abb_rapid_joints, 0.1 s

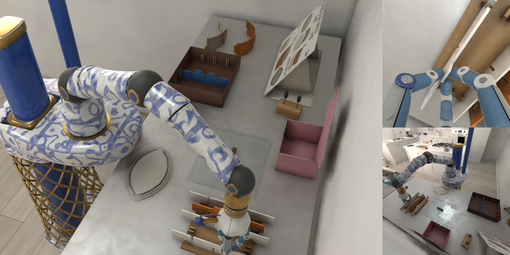R joints 17 60 -5 58 -4 60 -106, 637 -238 61, 0 -14 -99, 2 99 -14, 9, tips 0 -13 147, 11 6 147, -10 6 147. Torso joints 588. Base. Camera 730 -776 1064, -25 66 -71, 94 35 -1
MoveAbsJ [17.2,59.5,-4.5,58.3,-4.3,59.7,-106.1], vmax, fine, tool0;
g_MoveTo 8.6;
Set_thumb [0.0,-12.8,146.5];
Set_index [10.8,6.1,146.9];
Set_middle [-10.1,5.8,147.0];
Set_torso [588.1];
Set_base [0.0,0.0,0.0];

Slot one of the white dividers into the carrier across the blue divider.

g_MoveTo 0.0;
Set_thumb [0.0,-10.8,146.5];
Set_index [5.8,3.1,147.0];
Set_middle [-7.6,4.4,146.5];
Set_base [0.2,0.0,0.0];
